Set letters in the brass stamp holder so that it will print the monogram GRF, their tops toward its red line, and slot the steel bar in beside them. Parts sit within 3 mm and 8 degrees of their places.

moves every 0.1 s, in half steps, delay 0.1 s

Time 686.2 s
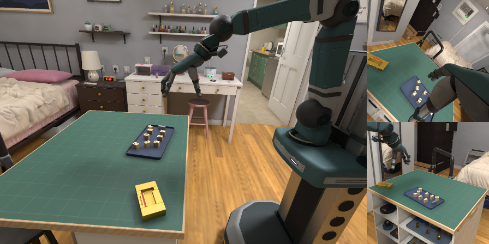C525 R504547403500600500400500496096t515488623i521606624m504606625e620479413

hold
Rm500498500
Ri498500500m500481499
Ri496500500m500456485
Ri495500500m501444462
Rm502457456
Ri498500500m502481468
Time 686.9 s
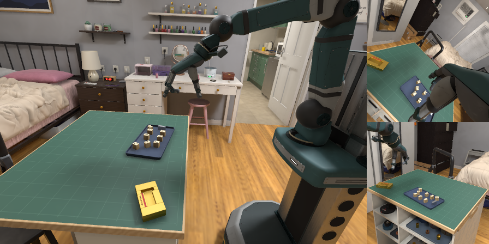C525 R504547403500600500400500496077t515488623i517605624m505554601e620479413

hold
Rm501498493
Rt500501500i499499500m500500495
R496508501502498500500t500511501i499489501
R490520503506492503500t500514501
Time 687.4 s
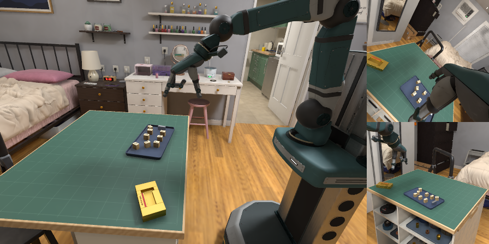C525 R504548403500600500400500495070t515489623i515604624m506543575e620479413

R479536507511486506500t500515501i500485501
R470552510517480506500t500513500i500487500
R462566511521474509500t500513500i500487500
R456574514525470512500t500513500i500489500
R451578515529468512500t500512500i500488500
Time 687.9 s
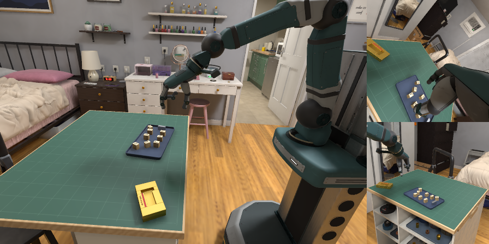C525 R497559406494599512402497480040t515508624i515584625m506544575e612481413

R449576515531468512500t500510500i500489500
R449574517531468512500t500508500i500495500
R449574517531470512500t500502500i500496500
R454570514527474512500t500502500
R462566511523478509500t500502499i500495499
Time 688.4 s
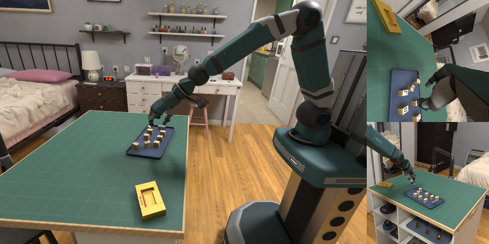C525 R483579411477591535413497451020t515522624i515572625m506544574e594487412

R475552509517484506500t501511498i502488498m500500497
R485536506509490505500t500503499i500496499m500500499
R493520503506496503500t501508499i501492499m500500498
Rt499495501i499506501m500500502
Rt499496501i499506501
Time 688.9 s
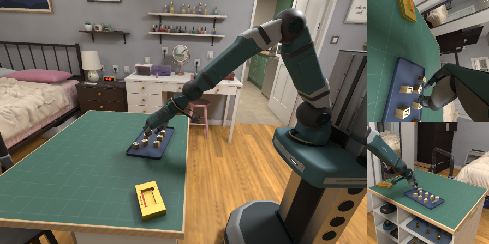C525 R476592413468584543420500440010t516528623i516563624m506544573e584492412

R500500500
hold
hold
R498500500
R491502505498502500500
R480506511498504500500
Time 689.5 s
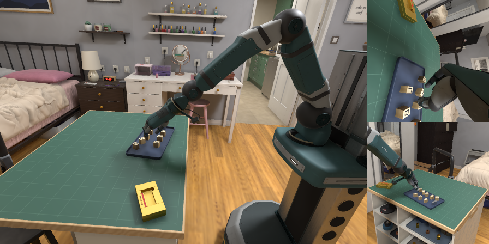C525 R476592413468584543420500440017t515525624i515569625m506544574e584492412

R471510518496506497500
R467510522496508497500
R473510518496506497500
R482506512498504500500
R491502505
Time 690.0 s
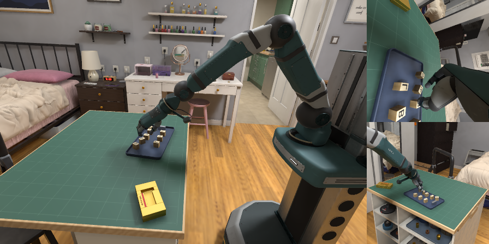C525 R469594418472586543417500444017t515525624i515569625m506544574e578496414

hold
R500500502500500500500
hold
hold
hold
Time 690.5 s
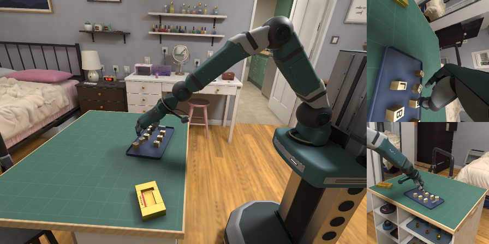C525 R468595419472586543416500445017t515525624i515569625m506544574e577497414

R491510493502498500500
R484522488504494503500
R487526492
R496524497
R498514498
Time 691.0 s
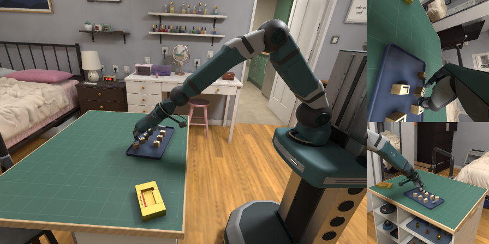C525 R465599417470585543418500443017t515525624i515569625m506544574e574500413

R500506498
hold
hold
hold
Rt500505500i500496500
R500502498
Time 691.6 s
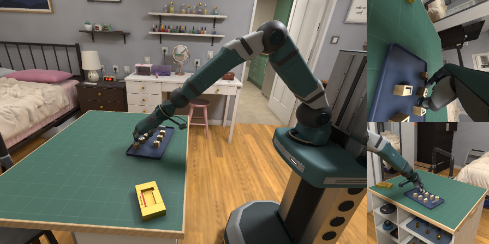C525 R465600417470585543418500443017t515525624i515569625m506544574e573500413

Rt500505500i500496500
Rt500504500i500496500
R503500505t500504500i500496500
R507500507498504498500t500499500i500499500
R503498507489512492500t500501499i500498499m500500498
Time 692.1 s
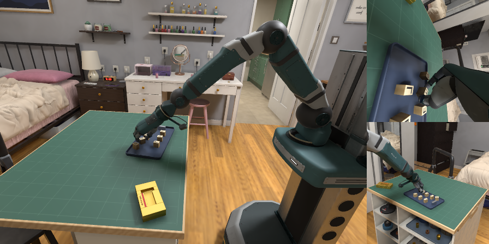C525 R466601417470585543418500443009t515530624i515565626m506544574e573500413

R497498506480522487500m500500497
R493500505472532486500t500504499i500497499
R493498505466540485500m500500498
R493498507462548486500
R495500507461552488500m500500499
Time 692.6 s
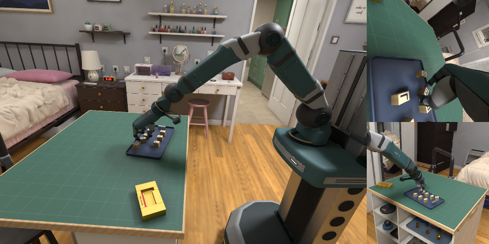C525 R465601418491596526405500469009t515530624i515564625m506544571e571502415

R497500508463550493500
R497500506466548499500
R499500506471542502500
R501500506478532501500
R499500504488518500500
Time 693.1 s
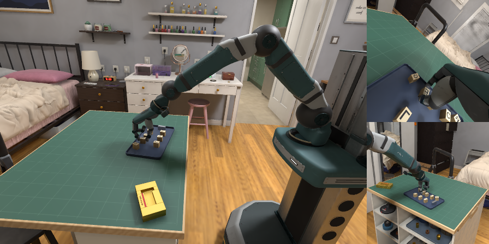C525 R465601418499600495401500512009t515530624i515564625m506544571e570503417

R500500500496506501500
R500500500
hold
hold
hold
